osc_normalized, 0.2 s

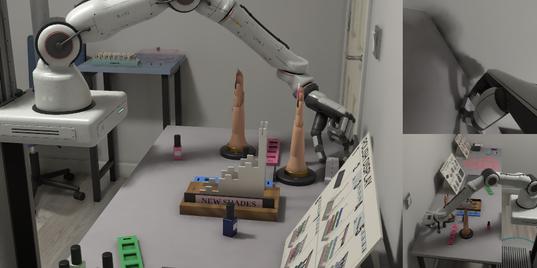R 803 172 21, -2 -49 -87, 100 -5 1, 17, tips 20 40 176, 21 93 178, 10 63 91, -14 60 81, -31 59 73. Base. Camera 693 -1384 627, -17 93 -33, 98 17 -1

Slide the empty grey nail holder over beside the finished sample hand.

[0.007, -0.086, -0.001, -0.001, 0.001, -0.007, 0.97, 0.000, 0.000, 0.000, 0.000, 0.000, 0.000, 0.000, 0.000, 0.006, 0.000, 0.000, 0.000, 0.000, 0.000, 0.000, 0.000, 0.000, 0.000]
